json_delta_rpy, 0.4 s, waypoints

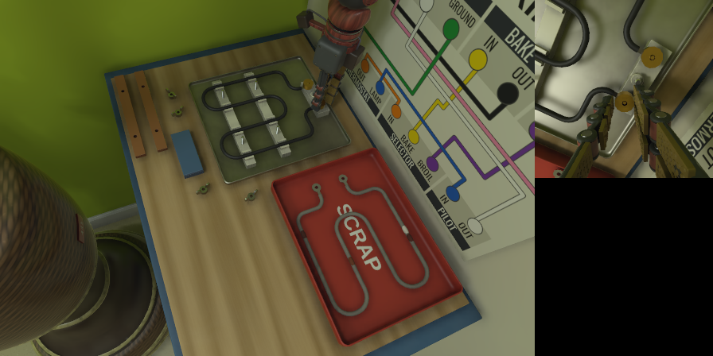R 775 120 65, 0 0 -100, 80 60 0, 25. Camera 473 -305 651, 19 41 -89, 95 -30 7

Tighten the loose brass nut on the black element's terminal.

{"arm": {"position": {"x": 0.3, "y": 0.3, "z": 0.1}, "grip": 0.13}}
